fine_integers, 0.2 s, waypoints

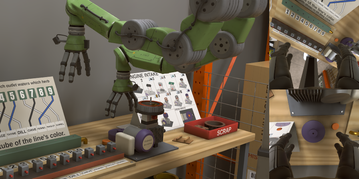R 593 -277 125, -2 0 -100, 35 94 -1, 124, tips 19 -71 146, 18 70 147, -18 70 146, -18 -70 146. L 628 50 329, 0 0 -100, 14 -99 0, 126, tips 18 74 147, 18 -74 147, -18 -74 147, -18 74 147. Base. Camera -260 1416 635, 42 -88 -21, -90 -44 5
59307,-27682,12461,-5489,-30707,65,12433,1892,-7052,14638,1842,6981,14655,-1842,7008,14631,-1842,-6983,14648,62775,5030,32879,-31307,-2227,-72,12610,1842,7400,14658,1842,-7408,14654,-1842,-7408,14653,-1842,7407,14654,0,0,0

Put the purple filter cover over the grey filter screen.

59782,-28322,7924,-5545,-30867,57,12425,1888,-7046,14641,1842,6958,14608,-1842,7000,14638,-1842,-6977,14654,62885,5096,32809,-31375,-2049,50,12610,1842,7401,14657,1842,-7408,14653,-1842,-7409,14653,-1842,7408,14653,-1,5,3
